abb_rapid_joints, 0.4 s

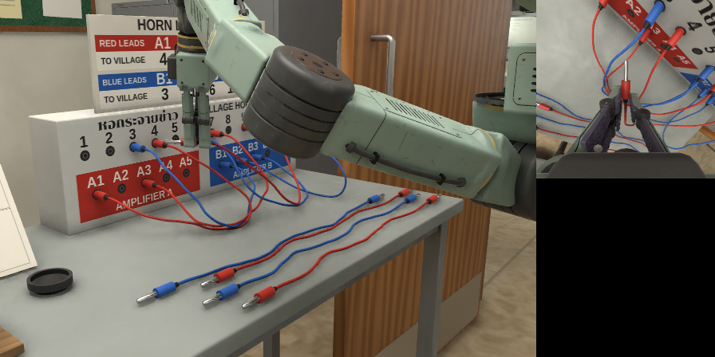R joints -70 106 65 94 -110 -101 -67, 708 143 167, 15 -11 -98, 57 -80 18, 12. Torso joints 547. Base. Camera 31 766 324, 62 -74 -25, -77 -64 -1
MoveAbsJ [-70.2,106.5,65.5,93.8,-110.3,-101.4,-66.9], vmax, fine, tool0;
g_MoveTo 12.1;
Set_torso [546.9];
Set_base [0.0,0.0,0.0];

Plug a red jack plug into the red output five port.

MoveAbsJ [-62.8,104.0,65.0,87.2,-110.0,-102.5,-50.1], vmax, fine, tool0;
g_MoveTo 0.2;
Set_base [0.2,0.0,0.0];
